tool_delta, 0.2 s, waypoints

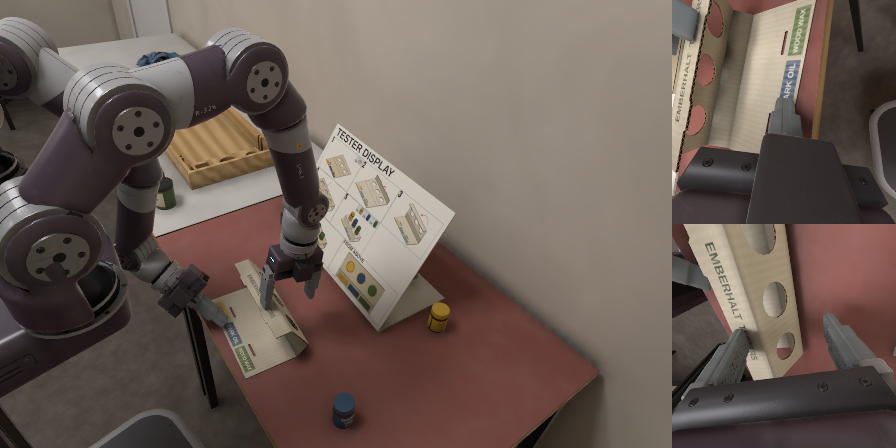R -62 694 628, -15 99 -8, 86 17 49, 87. L -203 767 624, 74 63 -21, -66 63 -42, 0. Base. Camera 1586, 3 63 78, 100 -5 0

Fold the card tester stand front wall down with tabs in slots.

R500487526504501500499 L496505505498499499501 B500500500
